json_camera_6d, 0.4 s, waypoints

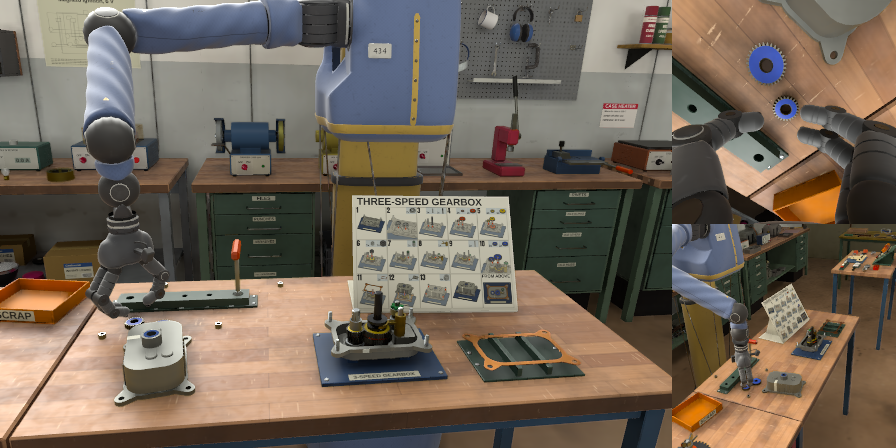R -433 180 1073, -2 95 31, -63 23 -74, 42, tips 0 -36 161, 15 28 160, -15 28 160. Base. Camera 552, 2 -95 -31
{"arm": {"position": [-0.433, 0.180, 1.073], "rotation": [0.775, 0.212, -0.595, -0.631, 0.228, -0.741], "gripper": 0.042, "thumb": [0.000, -0.036, 0.161], "index": [0.015, 0.028, 0.160], "middle": [-0.015, 0.028, 0.160]}, "base": [0.000, 0.000, 0.000]}

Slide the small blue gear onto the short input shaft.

{"arm": {"position": [-0.435, 0.188, 1.076], "rotation": [0.776, 0.212, -0.595, -0.631, 0.222, -0.744], "gripper": 0.036, "thumb": [0.000, -0.030, 0.159], "index": [0.015, 0.028, 0.160], "middle": [-0.015, 0.028, 0.160]}, "base": [0.000, 0.000, 0.000]}
